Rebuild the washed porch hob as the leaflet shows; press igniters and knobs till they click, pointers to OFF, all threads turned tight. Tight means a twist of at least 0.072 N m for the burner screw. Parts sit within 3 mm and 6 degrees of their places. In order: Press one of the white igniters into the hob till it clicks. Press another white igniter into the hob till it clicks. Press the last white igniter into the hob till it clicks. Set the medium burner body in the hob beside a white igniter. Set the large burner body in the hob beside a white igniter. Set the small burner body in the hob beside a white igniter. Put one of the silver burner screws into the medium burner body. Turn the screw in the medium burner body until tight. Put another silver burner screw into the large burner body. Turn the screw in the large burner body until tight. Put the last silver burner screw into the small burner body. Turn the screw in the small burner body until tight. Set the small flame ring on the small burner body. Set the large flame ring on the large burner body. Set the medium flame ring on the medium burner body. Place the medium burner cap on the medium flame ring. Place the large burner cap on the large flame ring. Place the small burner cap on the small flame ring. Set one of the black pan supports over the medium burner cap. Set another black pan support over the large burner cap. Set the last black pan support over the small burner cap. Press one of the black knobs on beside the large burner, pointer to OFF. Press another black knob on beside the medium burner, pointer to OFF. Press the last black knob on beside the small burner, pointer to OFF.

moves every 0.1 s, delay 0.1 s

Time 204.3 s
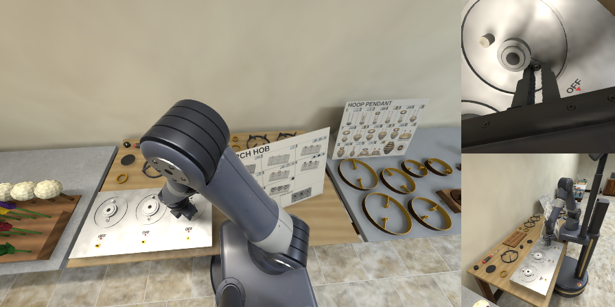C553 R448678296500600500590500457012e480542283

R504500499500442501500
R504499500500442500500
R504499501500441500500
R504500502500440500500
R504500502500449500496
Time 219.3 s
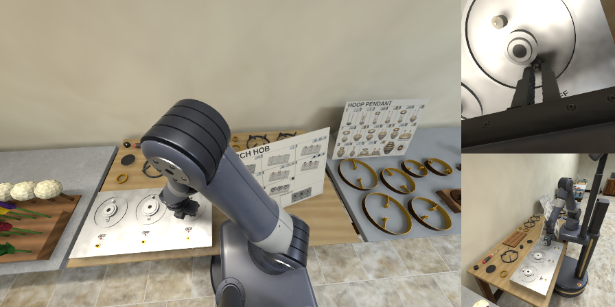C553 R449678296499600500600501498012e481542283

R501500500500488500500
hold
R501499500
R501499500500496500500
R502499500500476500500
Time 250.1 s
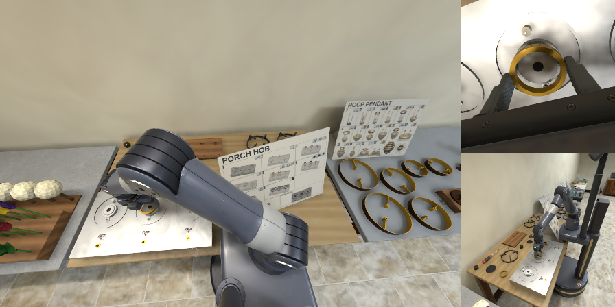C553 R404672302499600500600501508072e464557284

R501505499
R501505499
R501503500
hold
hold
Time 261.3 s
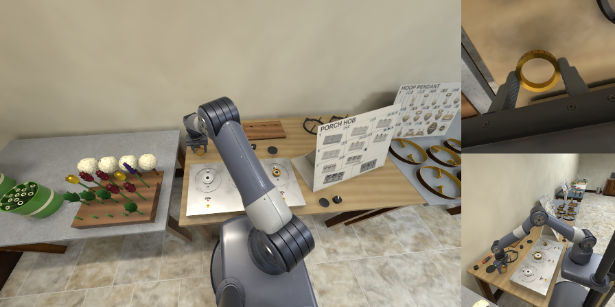C553 R450676382499600500600501509056e489563325

R519473447
R521480442
R521486439
R521490441
R518497448
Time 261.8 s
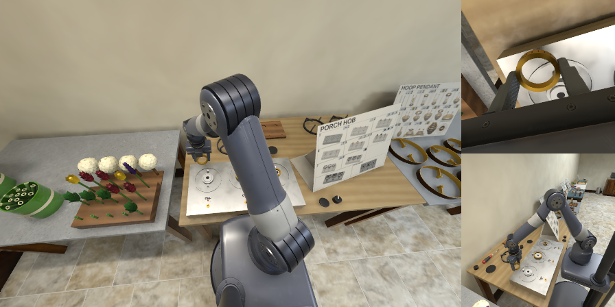C553 R460664353499600500600501509056e497543306

R515504458
R509512476
R504516491
R501512498
R501504499
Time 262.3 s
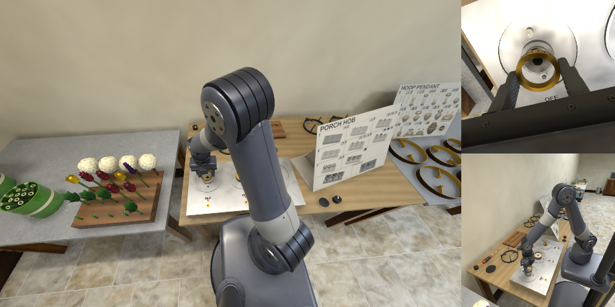C553 R465669338500600500600500509056e496541303

hold
hold
hold
hold
R501499501
hold
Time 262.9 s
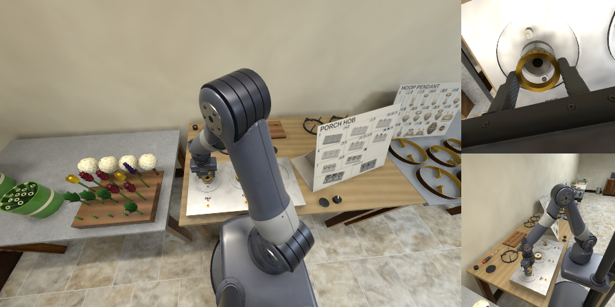C553 R465669338500600500600500509056e496541303

hold
hold
R501505500
R501510501
R501509501
R501507500
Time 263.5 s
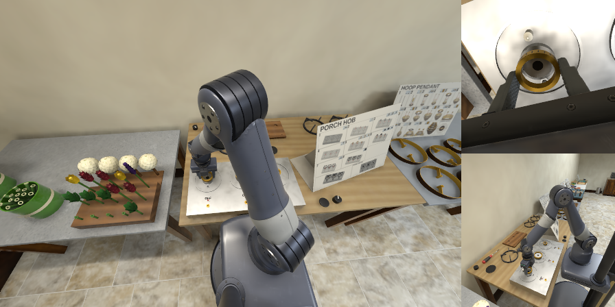C553 R465672339500600500600500509056e495543305

R501506500
R501506499
R501503499
hold
R501500500
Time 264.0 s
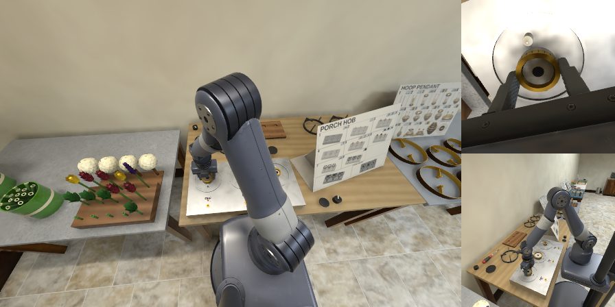C553 R465675339500600500600500509056e494544306

hold
R501500500500500501510
hold
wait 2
R501498499
R501489499
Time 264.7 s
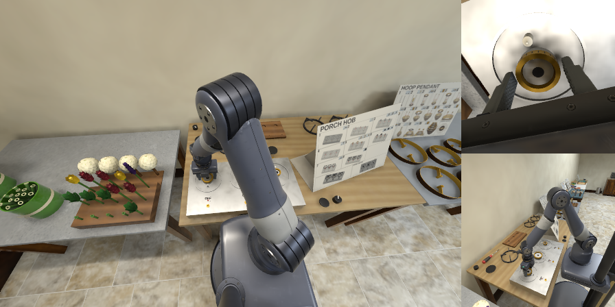C553 R465675339499600500600501509066e494544306

R503479501500500500513
R511472506
R522471512
R537478521
R549487528
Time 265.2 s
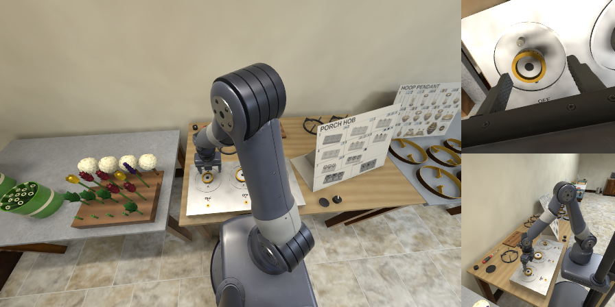C553 R474662344499600500600501509079e504538302

R554494532
R557498533
R556501533
R556503532
R555504532
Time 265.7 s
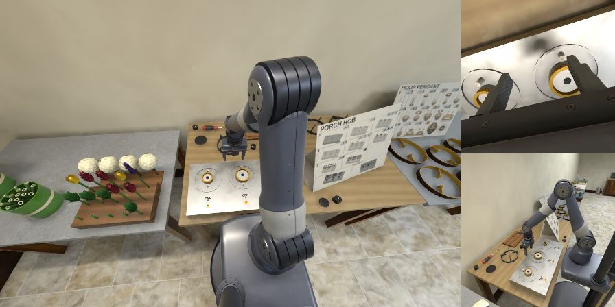C553 R503661362499600499600501509079e518539310

R555505533
R556507533
R556508532
R556510533
R555512533
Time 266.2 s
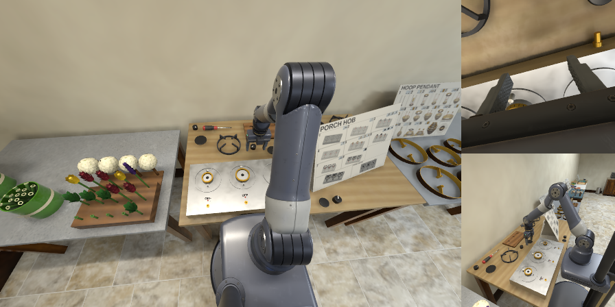C553 R533665380499600499600501509079e532546322

R553515531
R550521529
R544531525
R532537519
R519534511
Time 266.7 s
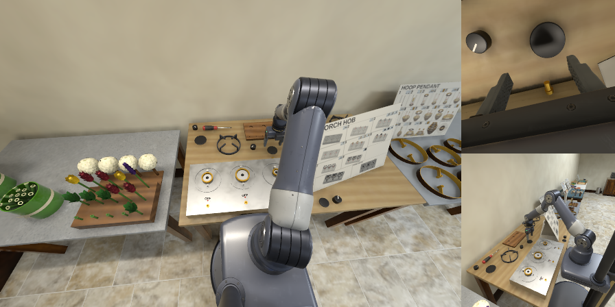C553 R558679395499600499600501509079e546563335

R507525504
R501513500
R500503500501499500500
hold
hold
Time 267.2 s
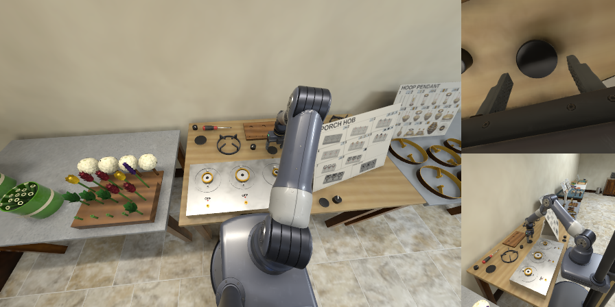C553 R560686396499600500600501510079e548567338

hold
hold
R499499498
R498499498
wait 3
R501508501500501500500
R501516503
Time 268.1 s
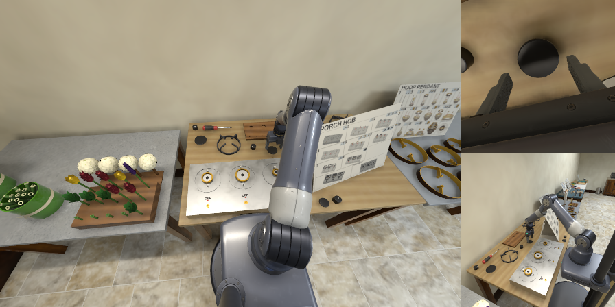C553 R559686396499600500600501510079e547568339

R501518503
R500515501
R500508499
R500502499
hold
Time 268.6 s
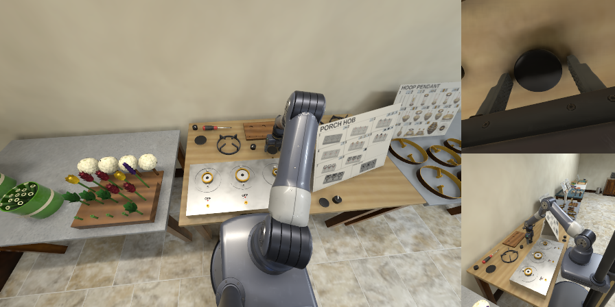C553 R560694397499600500600501509079e548573341

R500499499500500499460
R500499499500500499460
R500499499500500500460
R500499499501500500460
R500499499501500500490
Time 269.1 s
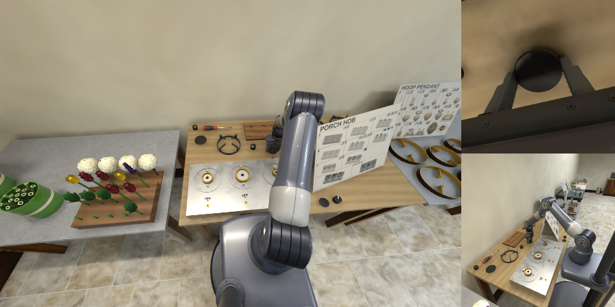C553 R560694397500600500600500509063e548573341

R500499499500500500490
R500499499500500500490
R500499499500500500500
hold
hold
hold
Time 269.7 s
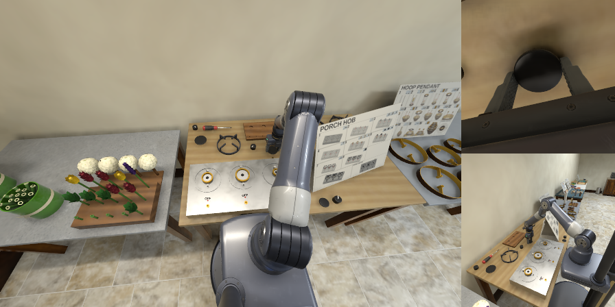C553 R560694397500600500600500509062e548573341

hold
R500490499
R499478499
R496463497
R490453493
R479452487
R468457481
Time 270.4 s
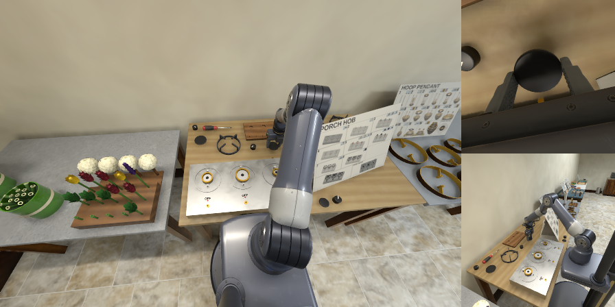C553 R556677395500600501600500509062e544559333

R458467475
R454477472
R450483469
R450487469
R450490470
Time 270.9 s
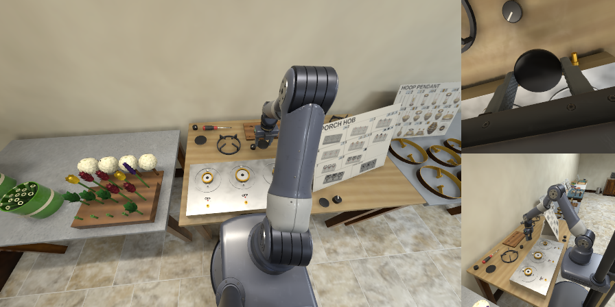C553 R533663381500600501600500509062e530544320

R449491469
R449491469
R449492468
R450494469
R449495469
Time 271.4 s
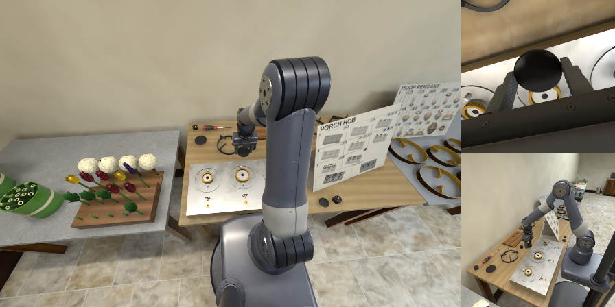C553 R505659364500600500600500509062e518537308

R450496470
R449498470
R450501470
R450504470
R458512474
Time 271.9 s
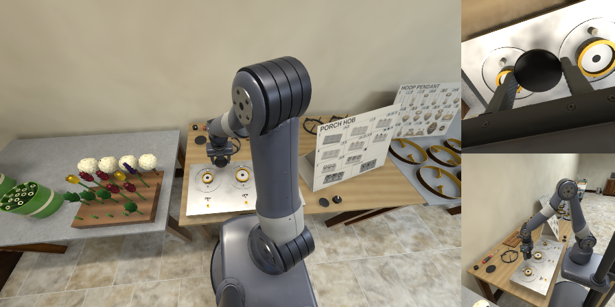C553 R477658347500600500600500509062e506536300

R466519480
R481521489
R493519496500500500500
R500511499
hold
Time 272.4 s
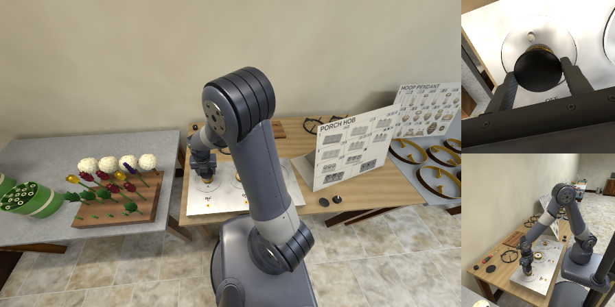C553 R465668340500600500600500509062e497541303

hold
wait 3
R502499501
hold
hold
hold
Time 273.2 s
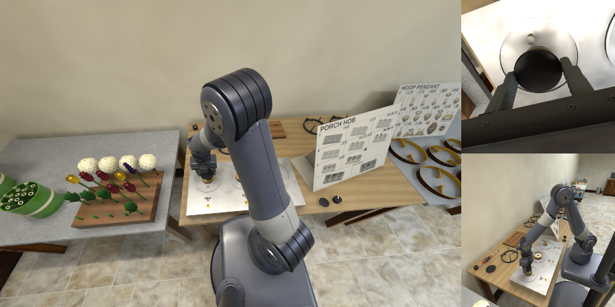C553 R465668340500600500600500509062e497541303

R501504497
R502508494499500501500
R501508495
R501507498
R501507499
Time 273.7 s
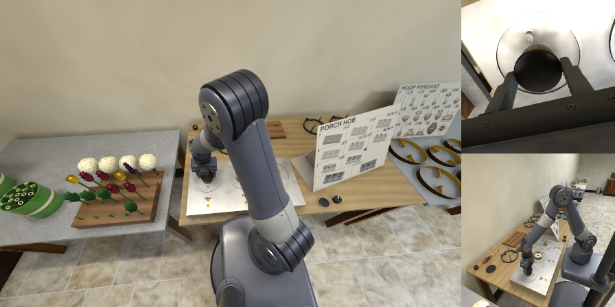C553 R465672339499600499600501509062e495543305

R501506499
R501503499
hold
hold
R502500500500500500510
hold
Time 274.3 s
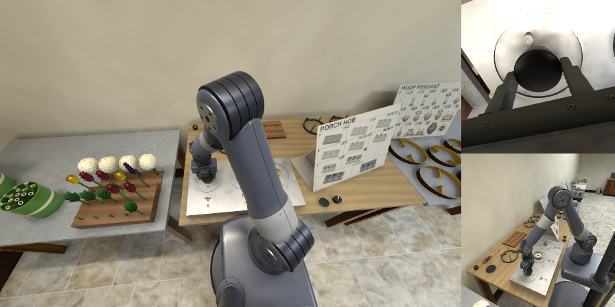C553 R465674339500600499600501509063e494544306

hold
hold
R501494499
R501484499
R499476505501500500523
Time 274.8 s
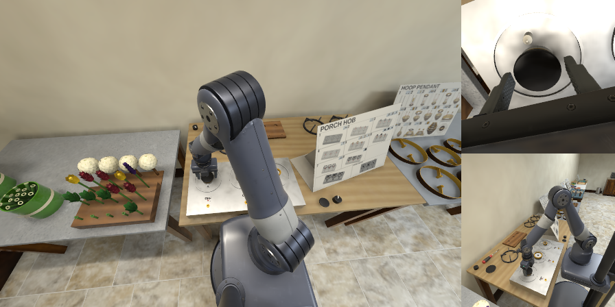C553 R465671339500600499600500509072e496542304

R496473516502500500500
R492478532502500500500
R489487548503500501500
R486496558504500501500
R485502561505500500500
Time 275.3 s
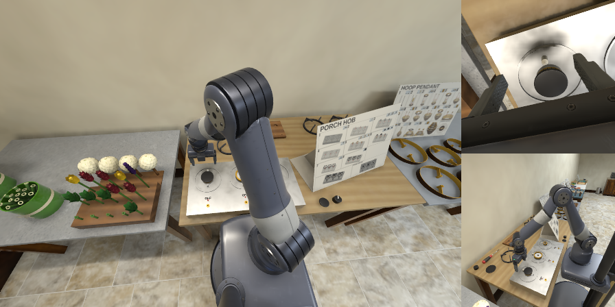C553 R460662358499600504600501509095e497544308

R485505561505500500500
R485507561505500501500
R485508560505500501500
R485509559505500501500
R485513560506500501500
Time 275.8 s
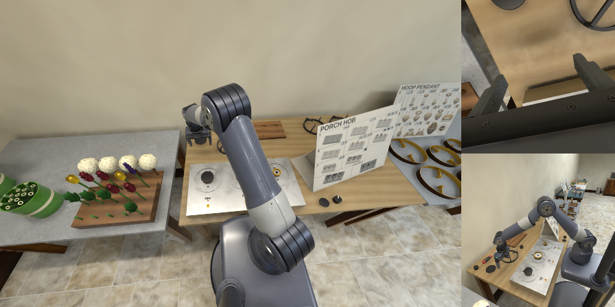C553 R451666392498599512600500509095e491562325

R486518558506500501500
R488526550505500501500
R491535538504500500500
R494536525504500500500
R497530511
